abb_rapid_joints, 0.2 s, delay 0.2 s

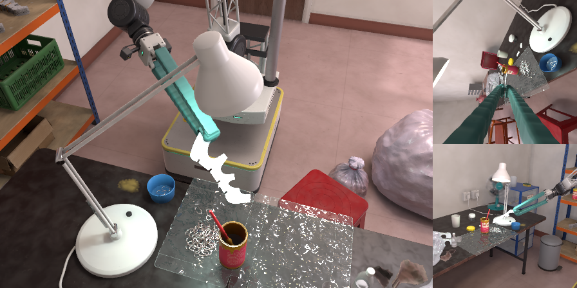R joints 15 6 129 84 58 142, 775 167 909, 51 74 -44, -25 -36 -90, 0. Torso joints 100. Camera 1424 399 1578, -66 -21 -72, -30 95 0
MoveAbsJ [15.1,6.4,128.6,83.7,58.4,141.7], vmax, fine, tool0;
g_MoveTo 0.2;
Set_torso [99.6];

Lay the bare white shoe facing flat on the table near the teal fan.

MoveAbsJ [22.8,5.7,125.5,76.2,58.5,147.4], vmax, fine, tool0;
g_MoveTo 0.0;
